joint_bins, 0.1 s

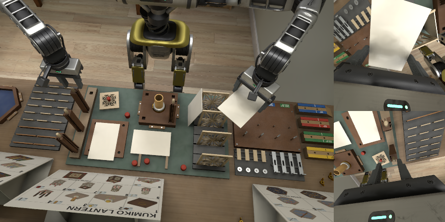R joints 119 61 -113 112 -76 87 49, 402 -271 1065, 0 0 -100, -1 -100 0, 42. L joints 127 70 -124 108 -78 88 -9, 400 354 1059, 0 0 -100, -67 -74 0, 103. Torso joints 460. Base. Camera 822 78 1746, -45 -1 -89, -8 100 3

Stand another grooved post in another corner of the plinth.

124 130 127 129 124 125 127 96 128 128 128 128 128 128 128 213 128 128 128 128
